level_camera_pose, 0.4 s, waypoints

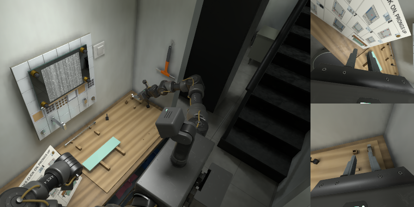R 2 1201 1291, -61 67 43, 58 0 81, 36. L -295 1047 509, -29 91 31, -14 -36 92, 30. Base. Camera 1315, 8 70 71, 99 -12 0
R500800573439567543558500581036 L426762377471591531486464592030 B500500500

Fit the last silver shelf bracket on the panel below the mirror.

R503802578440567543558500581036
